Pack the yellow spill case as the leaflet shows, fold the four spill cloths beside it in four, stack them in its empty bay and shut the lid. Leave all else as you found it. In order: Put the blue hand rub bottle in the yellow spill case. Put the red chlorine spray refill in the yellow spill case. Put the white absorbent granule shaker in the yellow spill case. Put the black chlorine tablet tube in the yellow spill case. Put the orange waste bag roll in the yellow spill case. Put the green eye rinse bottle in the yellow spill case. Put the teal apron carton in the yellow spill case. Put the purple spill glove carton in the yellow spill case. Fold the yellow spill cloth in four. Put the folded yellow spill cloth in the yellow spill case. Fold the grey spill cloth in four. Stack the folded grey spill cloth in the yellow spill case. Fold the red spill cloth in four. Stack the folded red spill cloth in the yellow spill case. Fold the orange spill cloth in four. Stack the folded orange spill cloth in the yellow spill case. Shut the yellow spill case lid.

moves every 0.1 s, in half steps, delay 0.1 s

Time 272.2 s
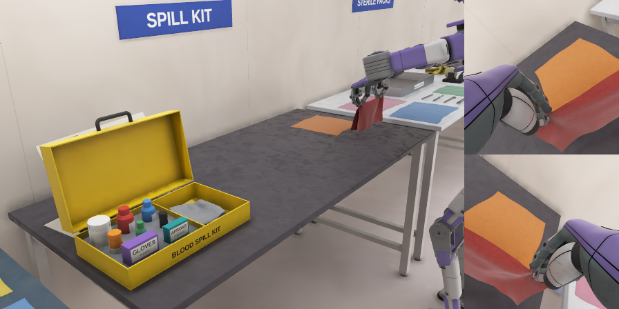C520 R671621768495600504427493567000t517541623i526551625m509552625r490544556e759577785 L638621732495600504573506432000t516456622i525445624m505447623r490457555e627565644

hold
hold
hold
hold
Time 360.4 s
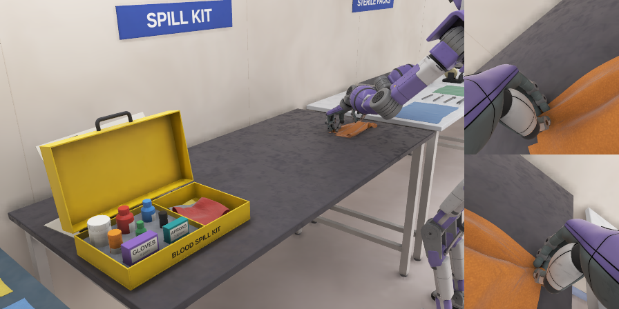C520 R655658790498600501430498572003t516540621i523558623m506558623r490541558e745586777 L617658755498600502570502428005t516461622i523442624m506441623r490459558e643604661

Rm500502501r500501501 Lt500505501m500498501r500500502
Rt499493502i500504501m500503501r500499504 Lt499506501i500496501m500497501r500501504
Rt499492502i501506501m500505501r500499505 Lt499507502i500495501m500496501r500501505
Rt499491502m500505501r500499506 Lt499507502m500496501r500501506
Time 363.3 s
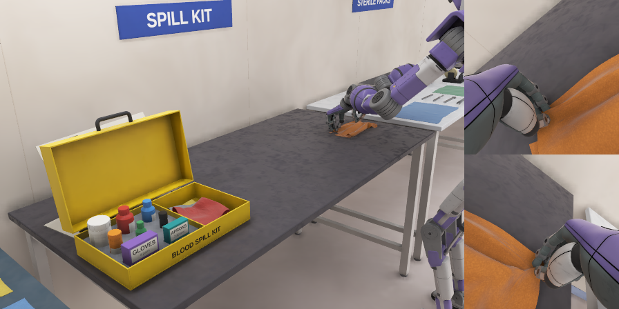C520 R656657790499600501430498572000t516547621i524557624m505555624r490543556e746586778 L618657754499600501570502428000t516458622i523443625m506445624r490457556e643605661

R504466498 L505466496
R502464495t503519490i498488495 L504466494
R503460492503498501500t503520490 L504458489501498502500
R503454492 L507452486502498504500
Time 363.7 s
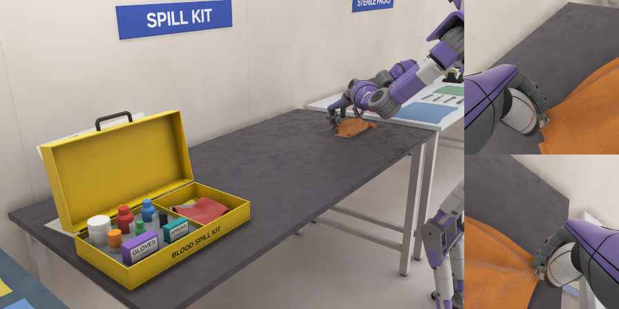C520 R656650789498600501430498572000t516546621i524557625m504555624r490543556e747584779 L618650753498600501570502428000t516458622i523443625m506445624r490457556e641603659

R503448492504498503500i497488495e510476513 L510450484502498504500
R502444490504498503500e510474513 L510448484504498503500
R502448490504498503500e509478509 L508450485504496503500
R499448494504498503500e506480508 L505448487
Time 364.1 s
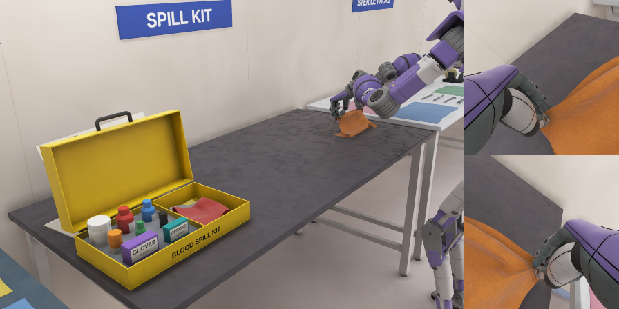C520 R657638787496600504429494570000t516547621i524557625m504555624r490543556e750579782 L620639750496600504571506430000t516458622i523443625m506445624r490457556e639602656

R496446497504498503500e502478510 L502446490501498502500
R493448499501498502500 L497448495502498504500
R487446502501498502500 L491446500504498503500
R484448503504498503500 L486446502504498503500
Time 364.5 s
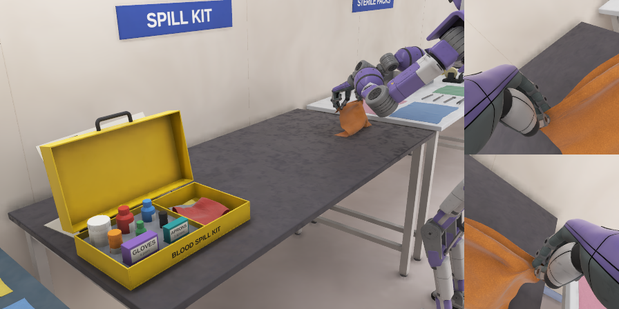C520 R656627787494600506428491569000t516547621i524557625m504555624r490543556e750575784 L620627748493600506572509431000t516458622i523443625m506445624r490457556e637600655

R483450506504498503500 L485450505e483476510
R479450508504498503500 L481450507502500504500
R480450509 L478450510502500504500
R480452509502500504500 L478452510502498504500
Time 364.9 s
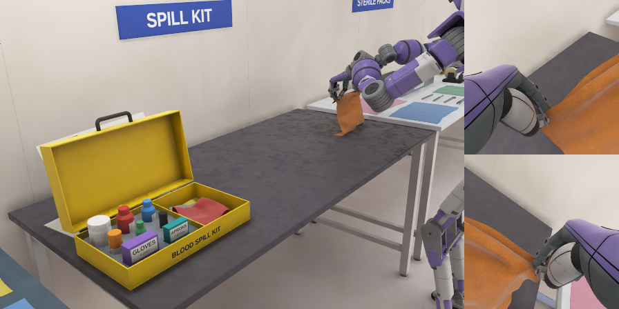C520 R652616788492599508428488568000t516547621i524557625m504555624r490543556e748571785 L617616750491599507572512432000t516458622i523443625m506445624r490457556e633596657

R478450510502500504500 L480448509504498503500
R480452509504500503500e484474503 L480450509504500503500
R479450508504500503500 L479452508504500503500
R482454509504500503500 L479454508
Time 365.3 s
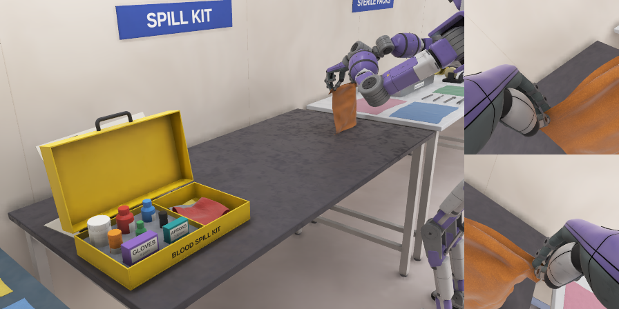C520 R647605790490599510428485568000t516547621i524557624m504555624r490543556e745567785 L612605752489599510572515432000t516458622i523443625m506445624r490457556e631591660

R484464508 L486464507501500502500
R489474505501498502500 L490474507502500504500
R495488503 L495484503
R499494503501500502500
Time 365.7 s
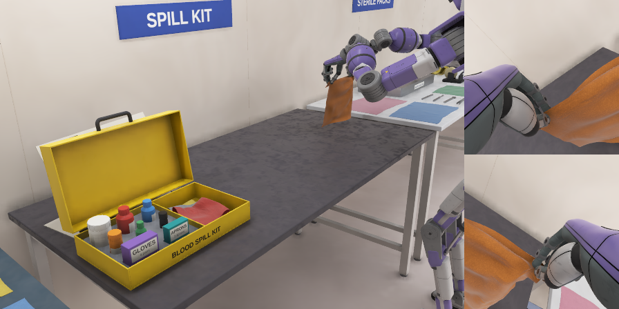C520 R644598791488599511428484567000t516547621i524557624m504555624r490543556e742563785 L609598753487599511572517433000t516458622i523443625m506445624r490457556e630587663

hold
R500500500
hold
hold
